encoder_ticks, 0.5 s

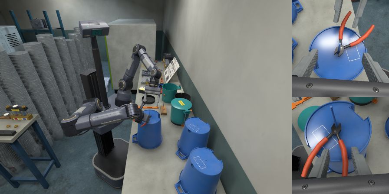R joints 48 56 86 93 143 -73 -51, 468 -106 279, -5 66 -75, 100 3 -4, 39. L joints -7 17 16 103 12 45 119, 447 2 327, 18 -62 -77, -96 -28 0, 80. Torso joints 589. Base. Camera 844 -719 908, -44 72 -54, 85 52 0
2589,2681,3028,3105,3673,1215,1464,39,1967,2236,2233,3216,2183,2559,3404,80,589,0,0,2048

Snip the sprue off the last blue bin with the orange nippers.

2566,2708,3001,3092,3653,1210,1440,34,1967,2236,2233,3216,2183,2560,3404,80,589,0,0,2048
